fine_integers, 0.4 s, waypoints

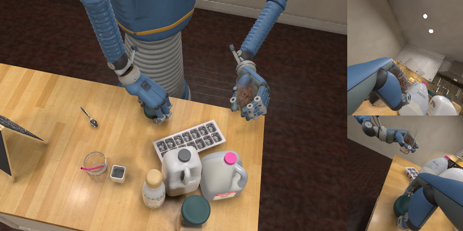R 559 -339 37, 0 0 -100, 89 47 0, 74, tips 27 22 198, 37 123 200, 7 121 200, -22 115 194. L 818 -79 170, 40 -90 -16, -86 -31 -41, 20, tips 27 -49 196, 37 -101 197, 8 -89 198, -22 -100 193. Camera 1205 -733 1246, -40 32 -86, 55 83 5
55931,-33854,3721,-16219,-26844,-33,7445,2698,2173,19802,3686,12334,19969,676,12082,20018,-2151,11492,19383,81762,-7947,17025,14790,-14920,16633,1995,2706,-4897,19554,3713,-10075,19744,771,-8890,19805,-2156,-10021,19266

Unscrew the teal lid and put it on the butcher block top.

55874,-33580,3721,-16213,-26845,-31,5886,2889,5457,19289,3581,10261,19592,773,10806,19714,-2151,11541,19387,81873,-7783,17025,14784,-14864,16677,493,2957,-7344,18883,3685,-8941,19482,739,-8284,19502,-2143,-9824,19216
